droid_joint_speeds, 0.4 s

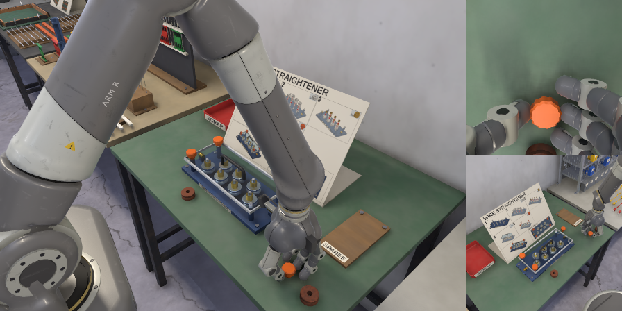R joints -12 35 -16 124 16 28 -34, 493 -21 26, 0 0 -100, 100 7 0, 27, tips 0 -25 176, 30 19 177, 0 26 179, -30 19 177. Torso joints 766. Base. Camera 161 -420 725, 37 71 -60, 88 -48 -4

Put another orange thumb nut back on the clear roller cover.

[0.10, -0.16, 0.16, 0.00, -0.40, 0.12, -0.57, 0.92, 0.000, 0.000, 0.000, 0.000, -0.005, 0.000, 0.000, -0.007, -0.003, 0.000, -0.004, 0.001, 0.000, 0.000, 0.000, 0.000]
